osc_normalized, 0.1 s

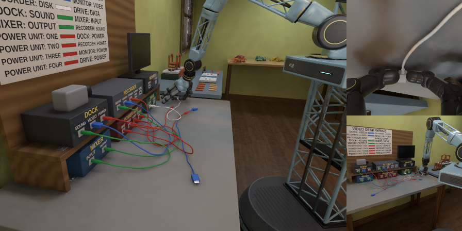R 641 -500 7, 26 -38 -89, 93 34 13, 10, tips 0 -20 156, 30 112 166, 0 13 159, -30 96 176. Camera 847 884 421, -12 -93 -35, -99 12 2

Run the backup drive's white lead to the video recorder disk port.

[0.000, -0.005, 0.021, 0.000, 0.000, 0.000, 1.00, 0.000, 0.000, 0.000, 0.000, 0.000, 0.000, 0.000, 0.000, 0.000, 0.000, 0.000, 0.000]
